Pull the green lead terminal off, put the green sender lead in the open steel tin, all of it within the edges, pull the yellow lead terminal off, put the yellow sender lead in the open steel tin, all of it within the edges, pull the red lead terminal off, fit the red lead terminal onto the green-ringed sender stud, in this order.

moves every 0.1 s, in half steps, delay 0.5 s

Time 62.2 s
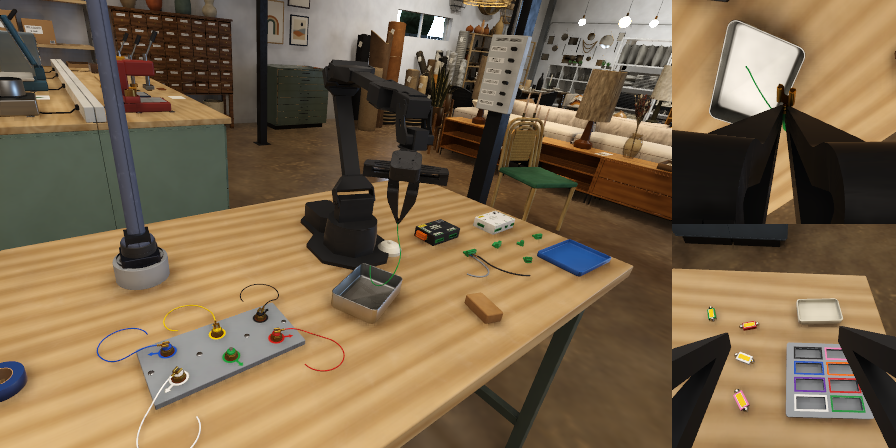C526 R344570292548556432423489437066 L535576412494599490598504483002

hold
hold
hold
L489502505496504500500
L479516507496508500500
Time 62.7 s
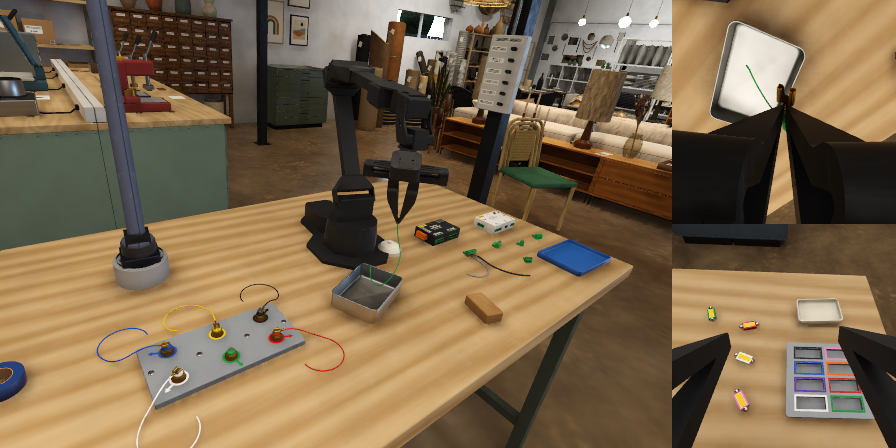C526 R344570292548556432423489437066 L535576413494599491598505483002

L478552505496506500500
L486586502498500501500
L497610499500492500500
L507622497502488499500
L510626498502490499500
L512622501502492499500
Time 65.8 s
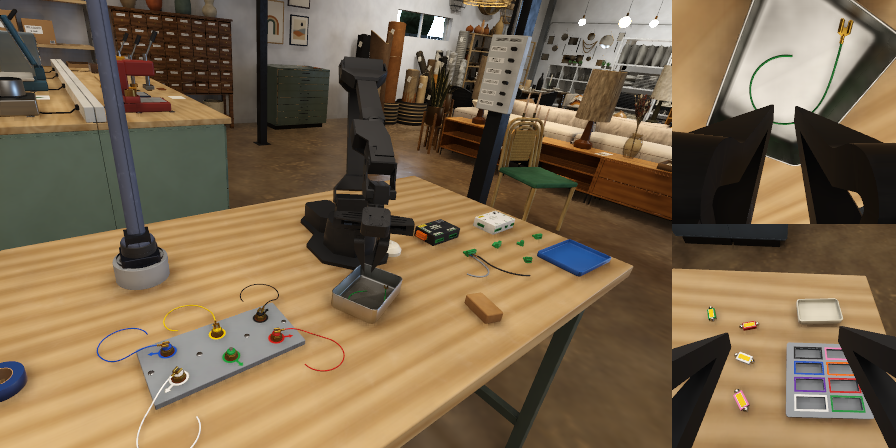C526 R344570292548556432423489437066 L521600407494599485600506500013

L353498425495468522500
L355502424497466523500
L359512425497466523500
L367520428499466522500
L385526437497474519500
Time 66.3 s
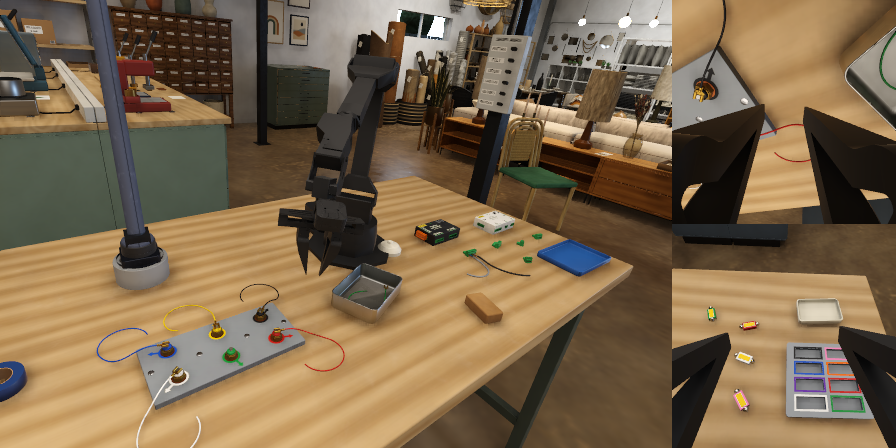C526 R344570292548556432423489437066 L495597395486597478596518520024

L407530447498482514500
L435528461498490510500
L460522474
L477512482
hold
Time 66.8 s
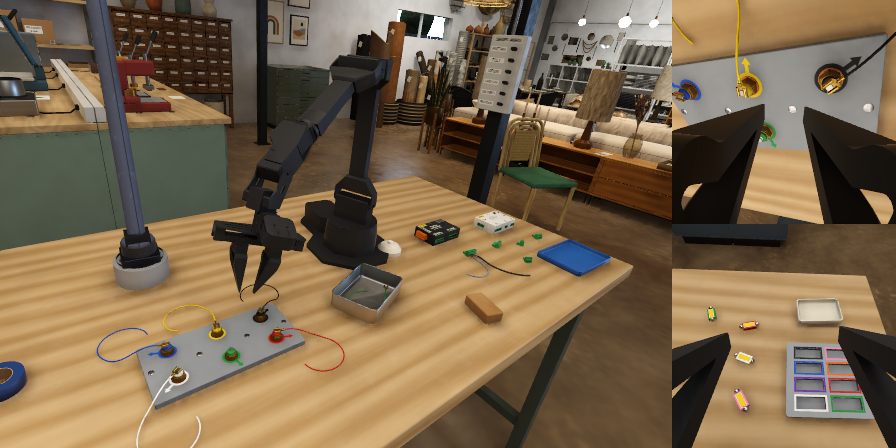C526 R344570292548556432423489437066 L469600382479594473584531544024

hold
L490490491
L490490491
L495500494496500502500
L498514495498498501500
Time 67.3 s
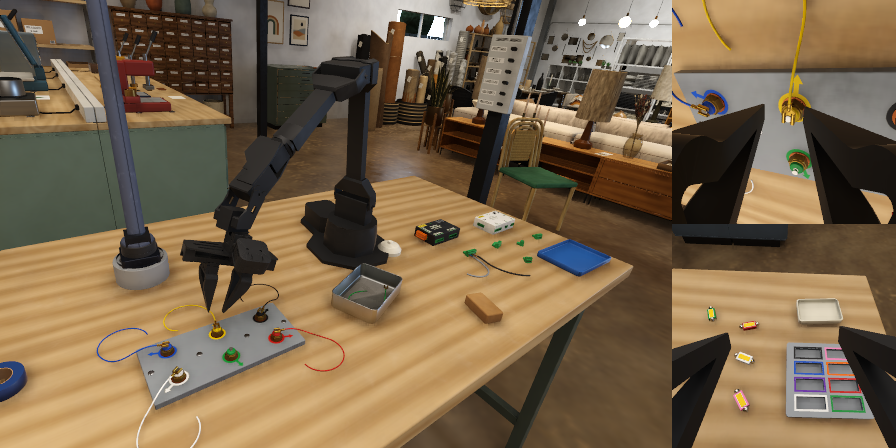C526 R344570292548556432423489437066 L460607377477593473580534549024

L498522495
L498526496500498500500
L498522496
L498518496
hold
hold
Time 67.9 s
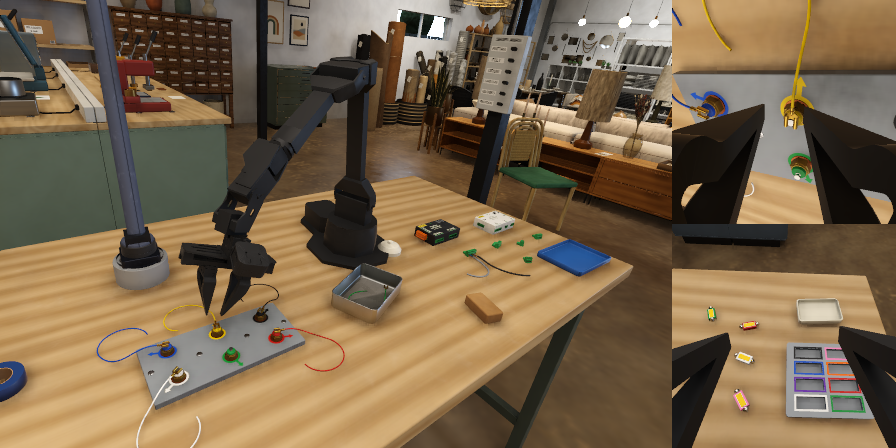C526 R344570292548556432423489437066 L459608376477593472580535549024

hold
hold
L500500500498498501476
hold
hold
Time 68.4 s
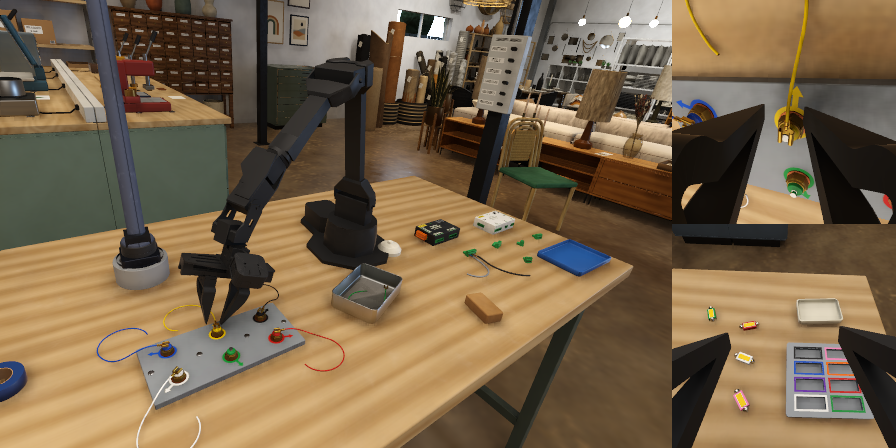C526 R344570292548556432423489437066 L459612376477593472580534550024

hold
hold
hold
L497494499
L494482501497502503500
L489470505494504507500
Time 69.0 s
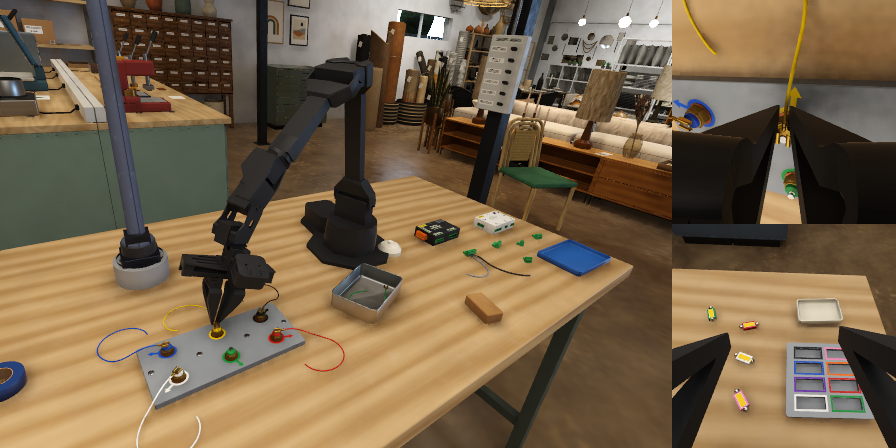C526 R344570292548556432423489437066 L460613376477593472579534551003

L483468512
L479470518496504506500
L477470523
L476470526
L475470527
L476470524
hold
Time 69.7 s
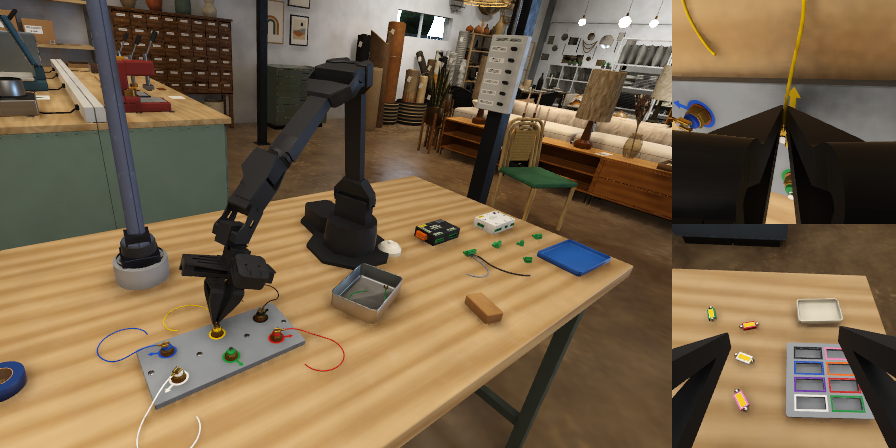C526 R344570292548556432423489437066 L460612376477593472579535550002

L493472503
L496472500493500503500
hold
hold
L492448492492500508500
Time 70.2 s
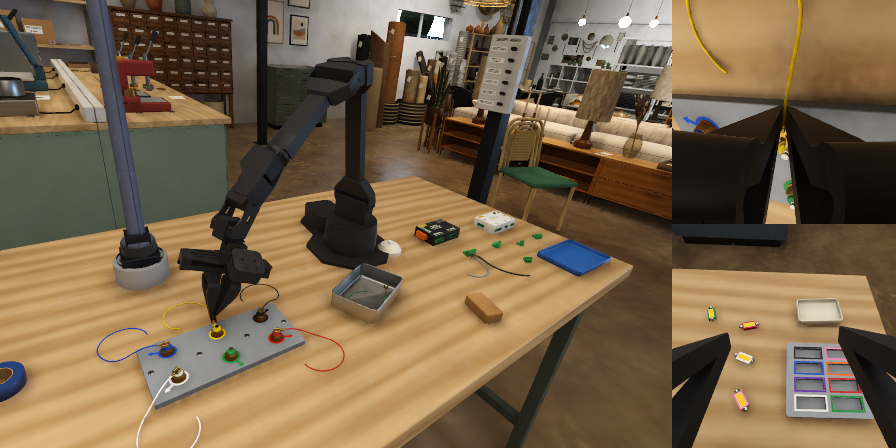C526 R344570292548556432423489437066 L457612380476593473580535549002

L491420489
L491378491493502510500
L496344491492504508500
L510322498489514505500
L528316503486528498500
